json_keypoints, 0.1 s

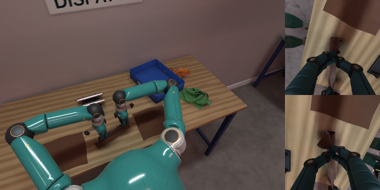R 396 -128 85, 0 0 -100, -99 -16 0, 0, tips 0 -4 146, 12 4 147, -12 3 147. L 375 16 93, 1 0 -100, 99 16 1, 0, tips 0 6 145, 12 2 145, -12 -5 147. Base. Camera -181 104 977, 58 -37 -72, -53 -85 1
{"right": {"points": [395.7, -127.6, 205.5, 406.0, -126.2, 85.5, 386.3, -129.4, 85.4], "thumb": [0.0, -4.0, 146.0], "index": [11.5, 4.0, 147.0], "middle": [-11.5, 3.2, 146.5]}, "left": {"points": [373.8, 16.0, 212.6, 384.4, 17.7, 92.7, 364.7, 14.6, 92.6], "thumb": [0.0, 6.2, 145.3], "index": [11.5, 1.9, 145.3], "middle": [-11.5, -4.7, 147.4]}, "base": [0.0, 0.0, 0.000]}

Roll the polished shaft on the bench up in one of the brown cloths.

{"right": {"points": [387.3, -131.1, 202.3, 401.2, -129.0, 82.7, 381.5, -132.2, 82.0], "thumb": [0.0, 30.3, 120.8], "index": [11.5, -24.1, 129.6], "middle": [-11.5, -23.4, 130.1]}, "left": {"points": [363.1, 16.5, 209.5, 377.3, 18.7, 90.0, 357.6, 15.5, 89.2], "thumb": [0.0, -1.2, 141.9], "index": [11.5, 5.0, 143.7], "middle": [-11.5, 3.2, 143.8]}}
